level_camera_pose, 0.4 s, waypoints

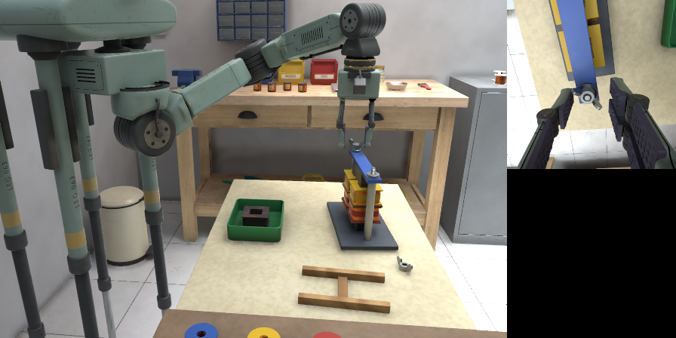R 220 254 907, 0 100 0, -98 0 20, 41. Base. Camera 429, 0 33 94, 100 1 0
R555563477500600500402500520041 B500500500

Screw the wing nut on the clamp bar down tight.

R556564476500600500405500468034
